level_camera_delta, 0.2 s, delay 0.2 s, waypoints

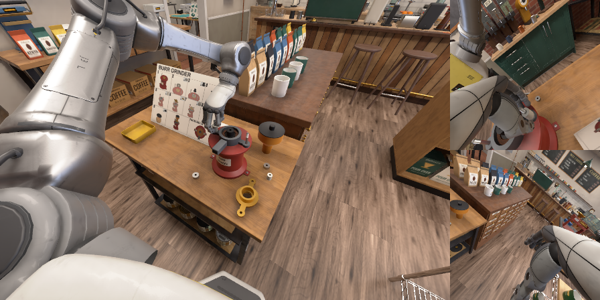R 499 102 76, 0 100 0, 42 0 91, 104, tips 9 -10 133, 25 112 135, 7 113 135, -11 113 131. L -37 363 485, 0 100 0, 54 0 84, 30, tips 15 -28 134, 26 -73 136, 7 -74 135, -11 -43 71. Base. Head 25 45. Camera 546, 0 71 70, 100 0 0

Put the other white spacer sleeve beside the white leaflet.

R500500500500500500500 L500500500500500500482t502489500i500508500m500511500r500500500 B500500500
